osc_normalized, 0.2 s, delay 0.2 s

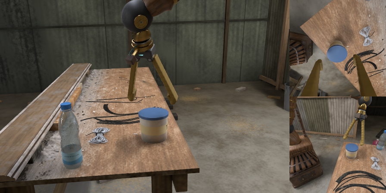R 730 482 169, 14 -37 -92, 93 36 0, 140. Camera 135 1207 462, 63 -72 -29, -76 -65 -3

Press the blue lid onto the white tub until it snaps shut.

[-0.011, 0.027, 0.068, 0.000, 0.000, 0.000, -1.00]
